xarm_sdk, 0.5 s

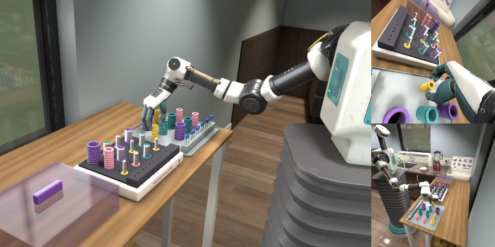R 561 -376 69, 0 0 -100, 70 71 0, 34, tips 15 22 125, 24 71 126, 6 71 125, -10 40 66, -21 39 59. Base. Camera 352 794 601, 7 -91 -40, -99 -11 7
arm.set_servo_cartesian([561.1, -375.8, 68.8, 180.0, -0.2, 135.5])
arm.set_gripper_position(302)
arm.move_thumb(14.7, 22.0, 124.6)
arm.move_index(23.7, 71.0, 125.5)
arm.move_middle(6.5, 71.1, 125.4)
arm.move_ring(-10.3, 40.1, 65.9)
arm.move_little(-21.2, 39.2, 59.3)
base.move(0.0, 0.0, 0.0)

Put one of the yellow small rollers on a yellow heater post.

arm.set_servo_cartesian([561.4, -375.9, 59.0, 180.0, -0.1, 135.5])
arm.set_gripper_position(122)
arm.move_thumb(14.8, 32.2, 124.6)
arm.move_index(23.7, 59.1, 125.6)
arm.move_middle(6.5, 60.9, 125.4)
arm.move_ring(-10.3, 39.9, 65.8)
arm.move_little(-21.5, 39.3, 58.7)
base.move(0.0, 0.1, 0.0)
